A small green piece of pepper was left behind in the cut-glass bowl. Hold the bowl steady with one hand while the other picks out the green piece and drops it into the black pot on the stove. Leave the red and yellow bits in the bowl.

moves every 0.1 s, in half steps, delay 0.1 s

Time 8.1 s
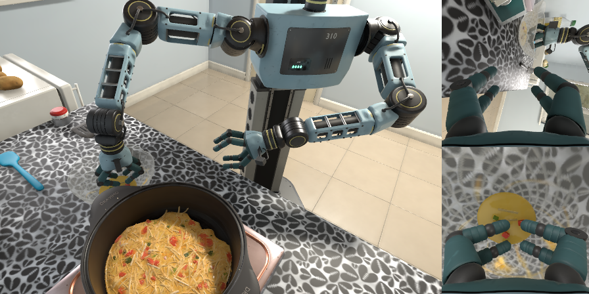C539 R435652390500600501590500544013t519485609i519515609m481515609r481486609e448553451 L508633405409541502459409501057t519537631i519463631m481463631r481537631e632592414

R538504520
R546500524
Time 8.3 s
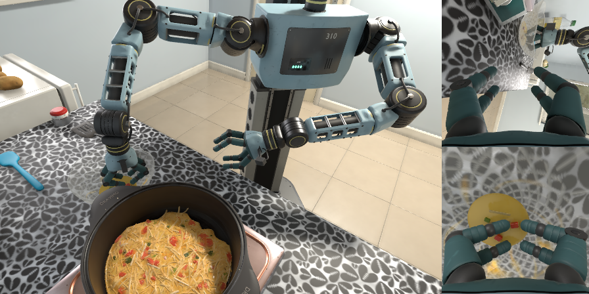C539 R438653391500600500590500544013t519485609i519515609m481514609r481486609e449552452 L508633405409541502459409501057t519537631i519463631m481463631r481537631e632592414

R558500530
R569500535
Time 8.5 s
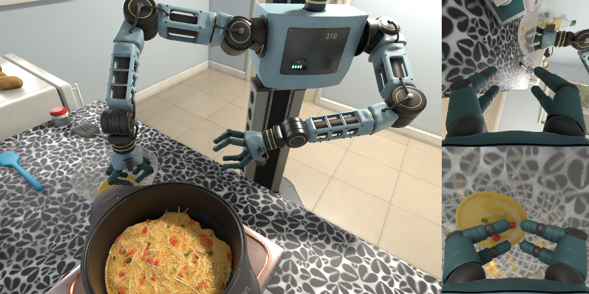C539 R442653394500600500590500544013t519485609i519514609m481514609r481486609e449550453 L508633405409541502459409501057t519537631i519463631m481463631r481537631e632592414

R575498537
R576498539
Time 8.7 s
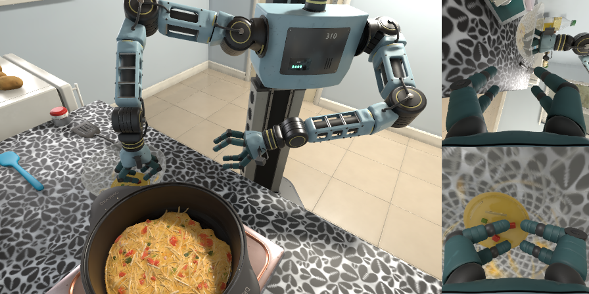C539 R449653397500600500590500544013t519485609i519514609m481514609r481486609e449547454 L508633405409541502459409501057t519537631i519463631m481463631r481537631e632592414

R576498539m500501501e504482512
R576500539e502488513
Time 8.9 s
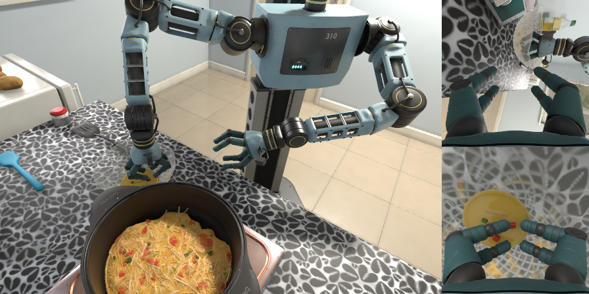C539 R455653400500600500590500544013t519485609i519514609m481514609r481486609e450545455 L508633405409541502459409501057t519537631i519463631m481463631r481537631e632592414

R579500540i500501501
R579498540m500501500
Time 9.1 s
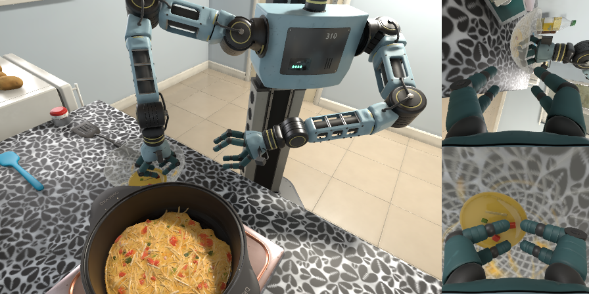C539 R462653403500600500590500544013t519485609i519514609m481515610r481486609e450544457 L508633405409541502459409501057t519537631i519463631m481463631r481537631e632592414

R576498539
R567498533
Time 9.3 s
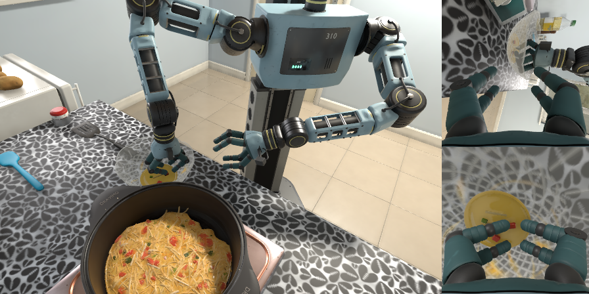C539 R468653407500600500590500544013t519485609i519515610m481515609r481486609e450543457 L508633405409541502459409501057t519537631i519463631m481463631r481537631e632592414

R553500526
R533500516
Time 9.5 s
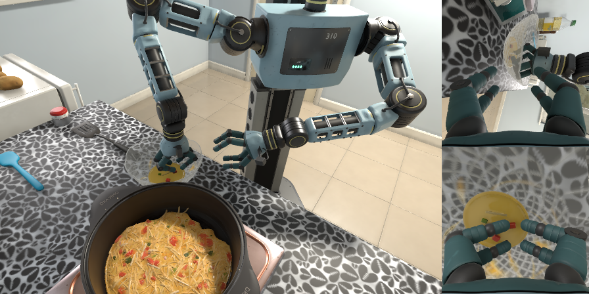C539 R473653409500600500590500544013t519485609i519515610m481515609r481486609e450543457 L508633405409541502459409501057t519537631i519463631m481463631r481537631e632592414

Ri500501500
hold
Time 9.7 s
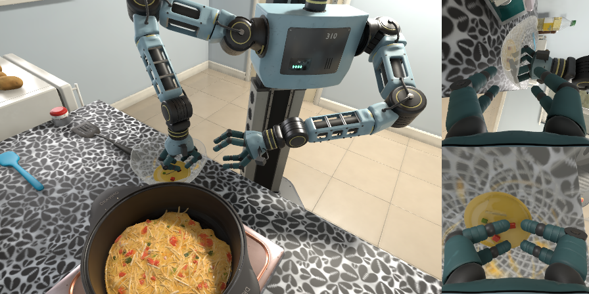C539 R475653410500600501590500544013t519485609i519515610m481515609r481486609e450543457 L508633405409541502459409501057t519537631i519463631m481463631r481537631e632592414

R502498503
hold
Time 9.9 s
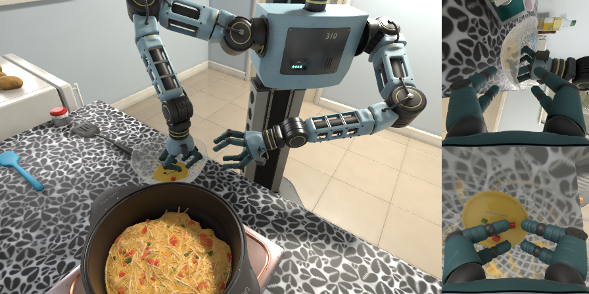C539 R475653410500600501590500544014t519485609i519515610m481515609r481486609e450543457 L508633405409541502459409501057t519537631i519463631m481463631r481537631e632592414

Ri500500499m500500499 L500500503t500495500i500505500m500505500r500495500
R497498502501494502500 L485508503
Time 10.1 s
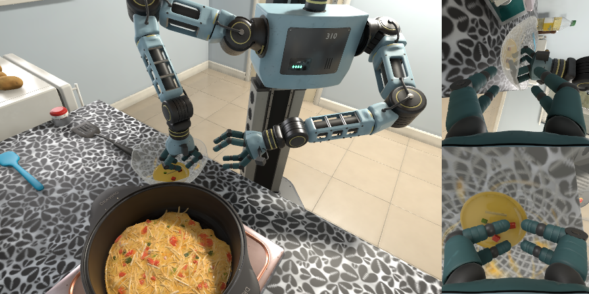C539 R475653410500600501590500544014t519485609i519515609m481515609r481486609e450543457 L508633405409541502459409501055t519536631i519464631m481464631r481536631e632592414

R492498499503486505500 L468518503t500495500i500505500m500505500r500495500
R484500499505480507500 L454526501500502503500t500495500i500505500m500505500r500495500
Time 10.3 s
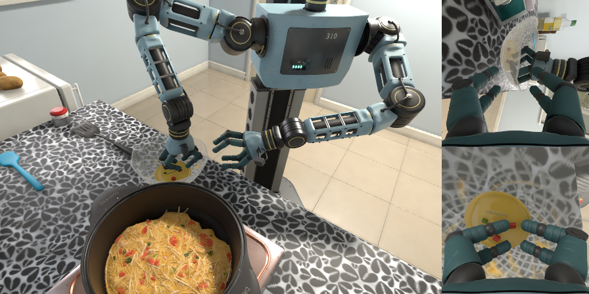C539 R475653410499600501589500547014t519485609i519515609m481515609r481486609e450543456 L506634406409541502459409501048t519532631i519468631m481468631r481532631e629592414

R482500498506476508500 L448530500t500495500i500505500m500505500r500495500
R482500498506474508500m500500501 L453528499t500495500i500505500m500505500r500495500
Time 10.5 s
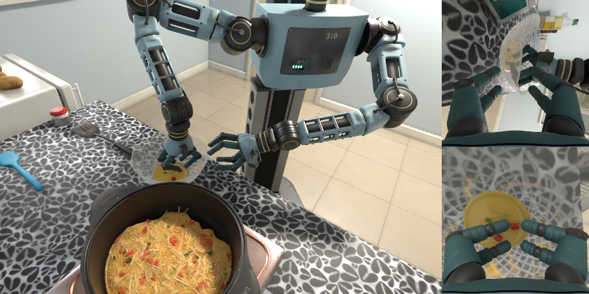C539 R473653410497600503585501553014t519485609i519515609m481515608r481486609e450544456 L501637405408540503460408501042t519529631i519470631m481470631r481530631e624594415

R482498498507474510500 L461524500t500495500i500505500m500505500r500495500
R482498498507474510500 L477514502t500495500i500505500m500505500r500495500
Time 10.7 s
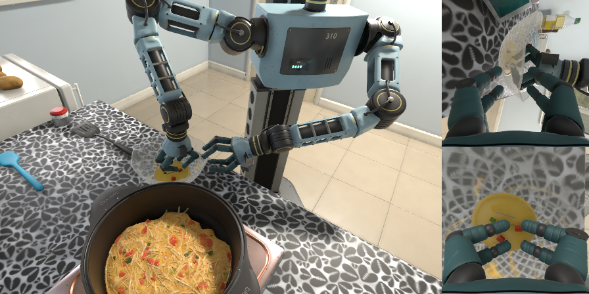C539 R471653409494600505581502559014t519485609i519515609m481515609r481486609e450544455 L497639405408540503460408501037t519526631i519473631m481473631r481527631e620597418

R482498498507474510500 L491508501t500495500i500505500m500505500r500495500
R482498498509472509500 Lt500495500i500505500m500505500r500495500
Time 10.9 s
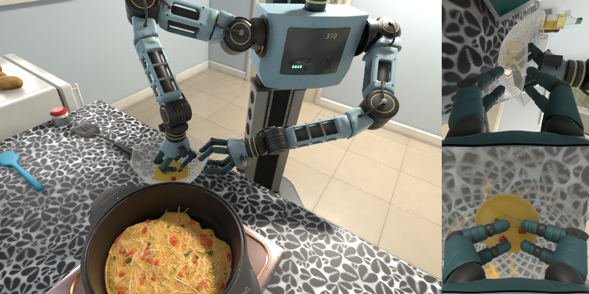C539 R469653409491599506575503566014t519485609i519515609m481515609r481486609e450545454 L495640405408540503460408501031t519523631i519476631m481476631r481524631e619598419

R483498500509474509500 Lt500495500i500505500m500505500r500495500
R483498500506474508500 Lt500495500i500505500m500505500r500495500
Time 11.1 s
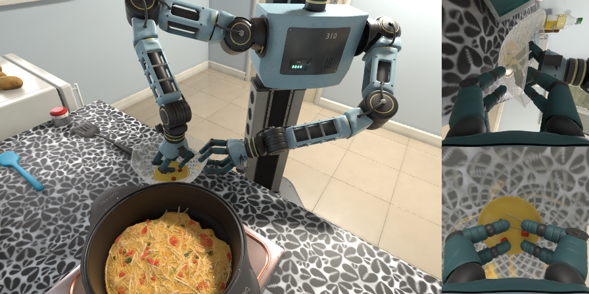C539 R468653409488599508570503572014t519485609i519515609m481515609r481486609e450545454 L496640405408540503460408501025t519520631i519479631m481479631r481521631e619598419

R482498498506474508500 Lt500495500i500505500m500505500r500495500
R482498498506474508500 Lt500495500i500505500m500505500r500495500
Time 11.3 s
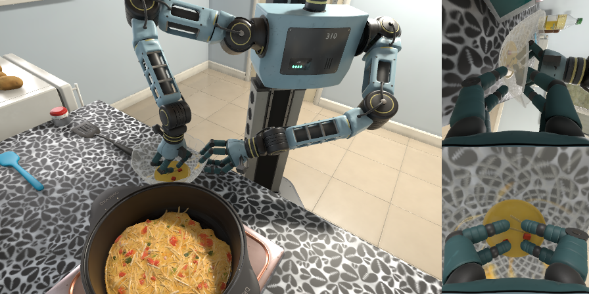C539 R466653409485598509564503577014t519485609i519515609m481515609r481486609e450545453 L496640405408540502460408501019t519517631i519482631m481482631r481518631e619598419

R482498498507474510500 Lt500495500i500505500m500505500r500495500
R482498498507474510500 Lt500499500i500505500m500505500r500495500
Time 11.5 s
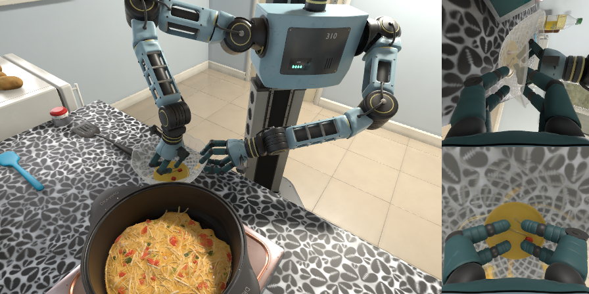C539 R464653408482598509557503582014t519485609i519515609m481515609r481486609e450546453 L495640405408540502460408501014t519515631i519484631m481484631r481516631e619598419

R482500498507472510500 Lt500501500i500505500m500505500r500495500
R483500500507472510500 Li500505500m500505500r500500499
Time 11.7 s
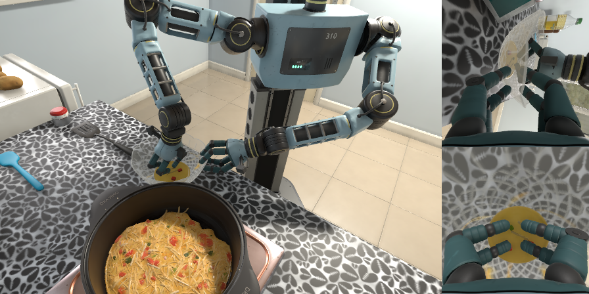C539 R462653408478597510550503586014t519485609i519515609m481515609r481486609e450546452 L495640405408540502460408501012t519515632i519487631m481487631r481514632e619598419

R483498500507472510500 Lt500497499i500502499m500502499r500497499
R483498500506474508500 Lt500493497i500506497m500506497r500491496
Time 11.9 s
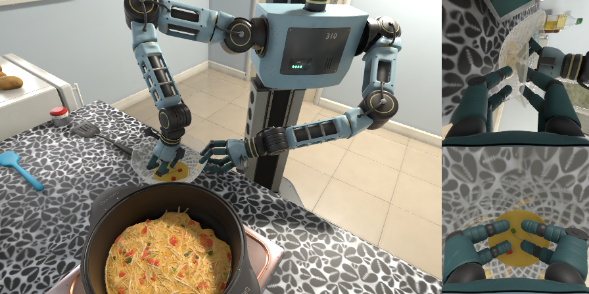C539 R460653408474596510543502590014t519485609i519515609m481515609r481486609e450547451 L496640405408540502460408501011t519516632i519488632m481488632r481515631e619598419

R483502500506478508500 L500498503500500500500t500490496i500510495m500510495r500486494
R487508499505482507500 L502498503t500490496i500512494m500512494r500485494
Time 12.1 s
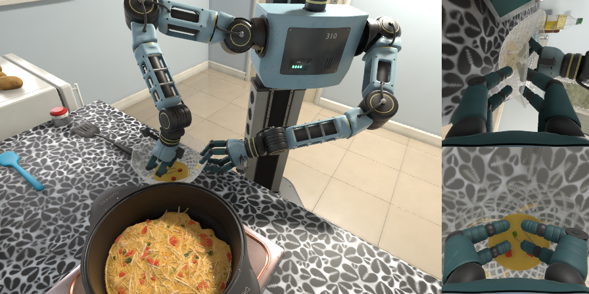C539 R459653408471595510536501593014t519485609i519515609m481515609r481486609e450547451 L495640405408540502460408501008t519513630i519489631m481489631r481513631e618598419

R493514500503488505500 Lm500512495
R498518501 Li500511495
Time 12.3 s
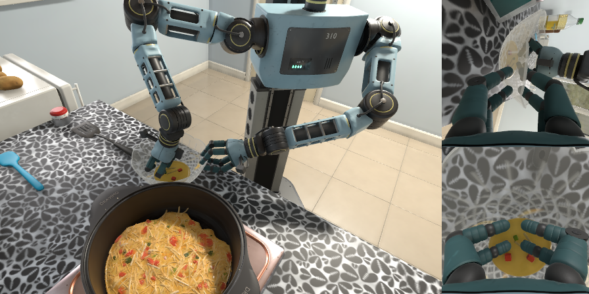C539 R458654407470595510532500595014t519485609i519515609m481515609r481486609e449548450 L495640405409541502459409501007t519512630i519489630m481489630r481512630e618597419

R501518502 Lt500493498i500512495r500488496
R501514502
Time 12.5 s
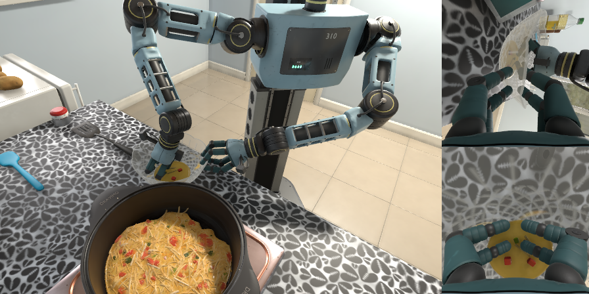C539 R457656407469595510531500595014t519485609i519515609m481515609r481486609e449550450 L496640405409541503459409501007t519512630i519489630m481489630r481512630e618597419

R501506502
hold
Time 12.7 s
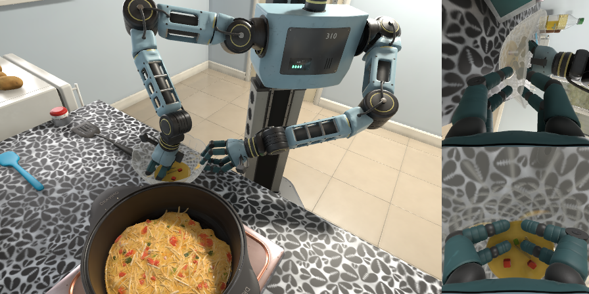C539 R458657407469595510531500595014t519485609i519515609m481515609r481486609e449550449 L495640405409541502459409501007t519512630i519489630m481489630r481512631e618597419

hold
Rt500505500i500495500m500495500r500505500
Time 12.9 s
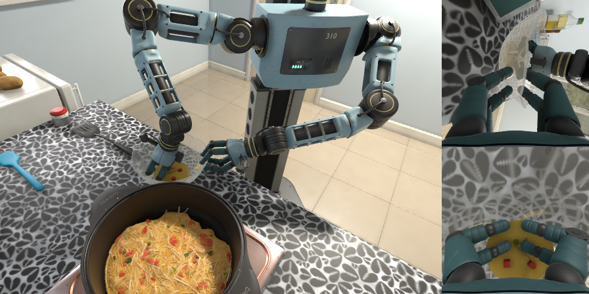C539 R458657407469595510531500595014t519485609i519515609m481515609r481486609e449550449 L495640405409541503459409501007t519512630i519489630m481489630r481512631e618597419

hold
R503498500t500505499m500495500
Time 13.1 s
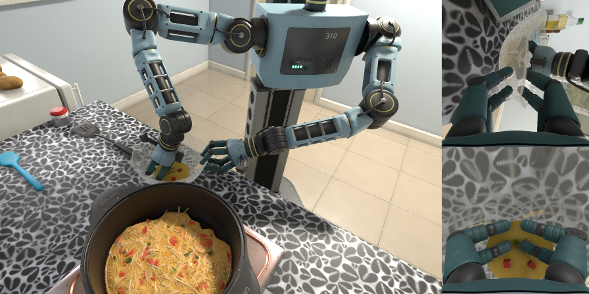C539 R457657407469595510531500595007t519489609i519512609m481512609r481489609e449550449 L495640405409541503459409501007t519512630i519489630m481489630r481512631e618597419

Rt500505499i500495500m500495500r500505500
Rt500505500i500495500m500495500r500505500
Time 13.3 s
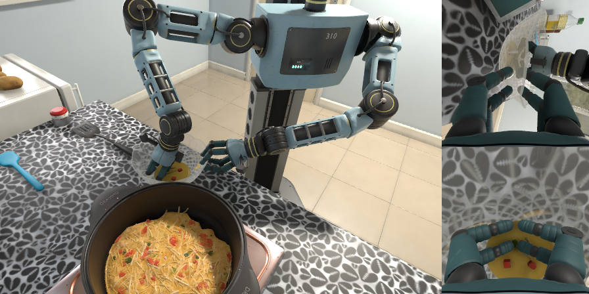C539 R458657407469595510531500595002t519491609i519510609m481509609r481490609e449550449 L496640405409541503459409501006t519512630i519489630m481489630r481512631e618597419

Rt500504500i500495500m500501500r500499500
Rt500499500i500499500m500499499r500501499
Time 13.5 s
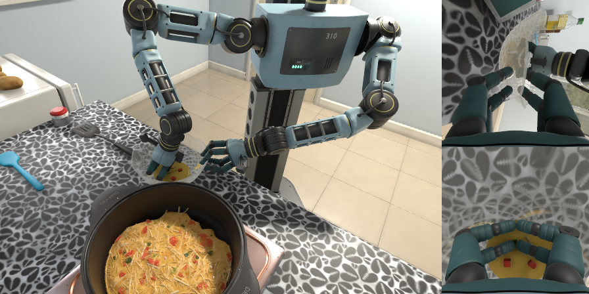C539 R458657407469595510531500595000t519494609i519508609m481509610r481491610e449550449 L495640405409541502459409501007t519512630i519489630m481489630r481512631e618597419

Rt500500499i500499498m500497498r500503498
R501498502
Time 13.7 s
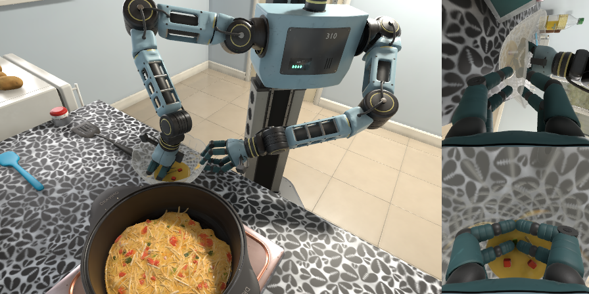C539 R458657407469595510531500595000t519493609i519507609m481509609r481491609e449550449 L496640405409541503459409501007t519512630i519489630m481489630r481512631e618597419

Rt500502498i500497497m500496497r500504497
R501496502m500496498r500504498
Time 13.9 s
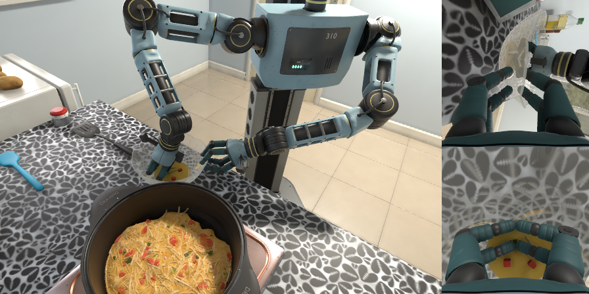C539 R458657407469595510531500595000t519494608i519507608m481508608r481493608e449550449 L495640405409541502459409501007t519512630i519489630m481489630r481512631e618597419

Rt500501499i500499499m500498499r500502499
R501496502t500501500i500499500
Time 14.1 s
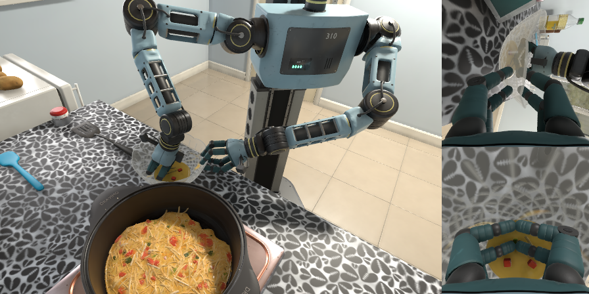C539 R458656407469595510531500595000t519494608i519507608m481507608r481493608e449550449 L496640405409541503459409501006t519512630i519489630m481489630r481512631e618597419

R501496502
R501492502
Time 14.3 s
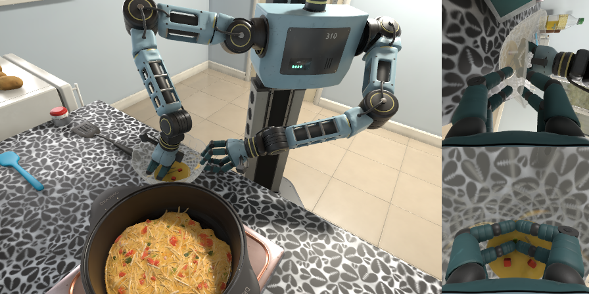C539 R458656407469595510531500595000t519494608i519507608m481507608r481493608e449550449 L496640405409541503459409501006t519512630i519489630m481489630r481512631e618597419

R501486502
R504478502
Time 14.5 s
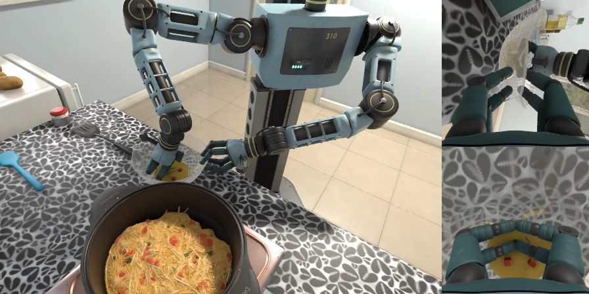C539 R458655407469595510531500595000t519494608i519507608m481507608r481493608e449549450 L496640405409541503459409501006t519512630i519489630m481489630r481512631e618597419

R507468503
R508460501
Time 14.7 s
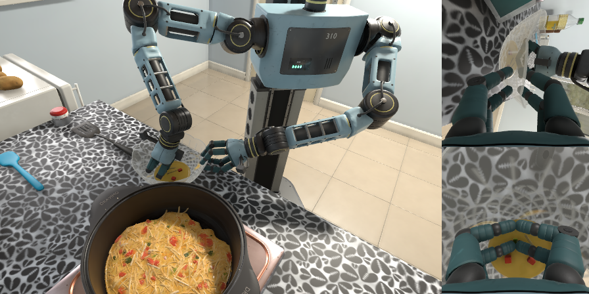C539 R458653407469595510531500595000t519494608i519507608m481507608r481493608e449548451 L496640405409541503459409501006t519512630i519489630m481489630r481512631e618597419

R507456500
R507458500
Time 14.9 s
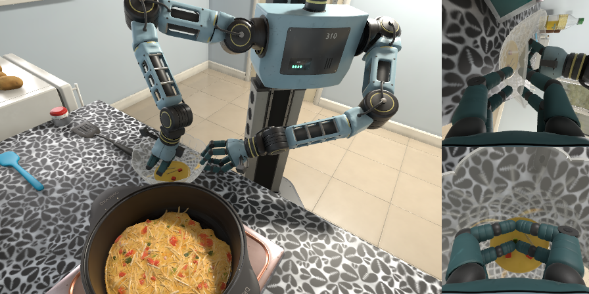C539 R459649407469595510531500595000t519494608i519507608m481507608r481493608e450545452 L496640405409541503459409501006t519512630i519489630m481489630r481512631e618597419

R506466501
R504478502
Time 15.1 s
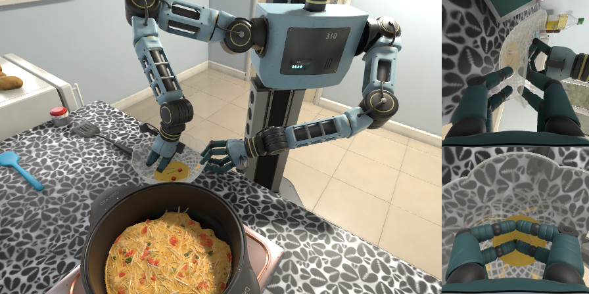C539 R459646407469595510531500595000t519494608i519507608m481507608r481493608e450543453 L496640405409541503459409501006t519512630i519489630m481489630r481512631e618597419

hold
hold
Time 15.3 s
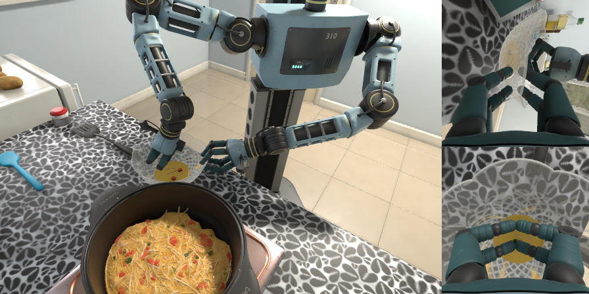C539 R459645407469595510531500595000t519494608i519507608m481507608r481493608e450543453 L496640405409541503459409501006t519512630i519489630m481489630r481512631e618597419

hold
R503476498499500498500
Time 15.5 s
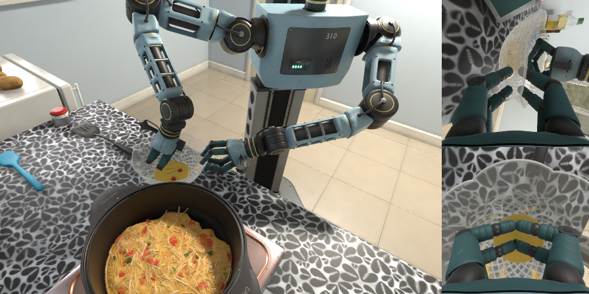C539 R459645407469595510531500595000t519494608i519507608m481507608r481493608e450543453 L496640405409541503459409501006t519512630i519489630m481489630r481512631e618597419

R504454492499500496500e503484522
R508426477498500494500
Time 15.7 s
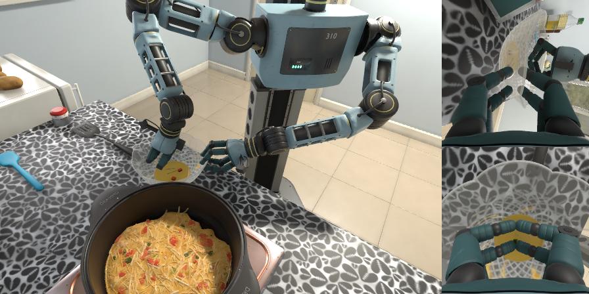C539 R459642406470595509531500595000t519494608i519507608m481507608r481493608e451541455 L496640405409541503459409501006t519512630i519489630m481489630r481512631e618597419

R511412463497500492500
R517406444497500492500
